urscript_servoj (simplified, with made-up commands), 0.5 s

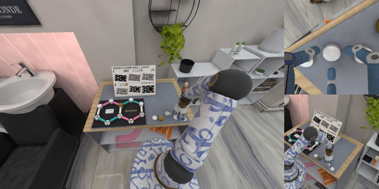R joints 43 30 19 122 -19 31 -39, 404 -170 47, 0 0 -100, 87 50 0, 52, tips 0 -34 147, 30 17 146, -30 17 147. Torso joints 505. Base. Head -4 47. Camera 20 145 748, 68 -5 -73, -7 -100 0
servoj([0.7499, 0.5234, 0.3393, 2.1328, -0.3336, 0.5329, -0.6890])
rq_move(161)
set_thumb([0.000, -0.034, 0.147])
set_index([0.030, 0.017, 0.146])
set_middle([-0.030, 0.017, 0.147])
set_torso([0.505])
set_base([0.000, 0.000, 0.0000])
set_head([-0.0711, 0.8235])

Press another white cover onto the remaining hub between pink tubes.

servoj([0.7349, 0.5543, 0.3215, 2.1252, -0.3497, 0.5053, -0.6769])
rq_move(162)
set_thumb([0.000, -0.034, 0.146])
set_middle([-0.029, 0.017, 0.146])
set_head([-0.0733, 0.8228])
